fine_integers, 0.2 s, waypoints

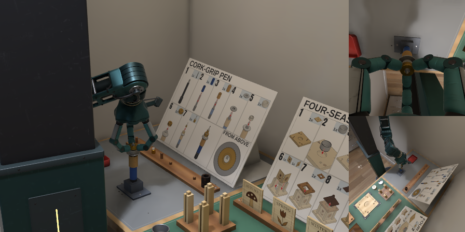R 49 -261 929, 0 0 -100, -97 23 -1, 21, tips 0 -19 135, 17 10 135, -15 9 135. Base. Camera -1234 183 1584, 85 -37 -38, -40 -91 0
4856,-26056,92898,-19498,24625,-97,2080,0,-1852,13510,1706,985,13490,-1548,893,13481,0,0,0

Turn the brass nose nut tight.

4833,-26035,92958,-19373,24734,-20,605,0,-1531,13384,1307,735,13292,-1200,695,13285,-7,2,5
